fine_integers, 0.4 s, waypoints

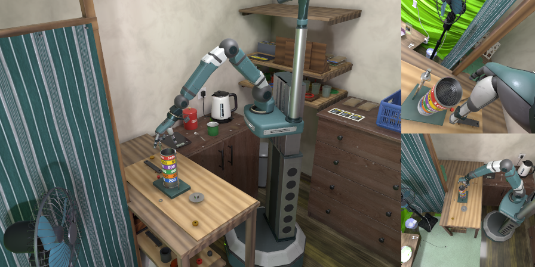R 629 154 268, 0 0 -100, 97 24 0, 67, tips 15 -9 124, 15 102 125, 6 43 74. Base. Camera 659 1692 1116, -13 -88 -46, -98 17 -5
62857,15394,26848,19353,24699,-5,6674,1460,-879,12403,1513,10240,12453,576,4350,7384,0,0,0

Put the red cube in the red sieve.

65790,8446,22384,20279,23649,-238,6646,1464,-882,12427,1509,10315,12441,574,4351,7397,22,0,-2
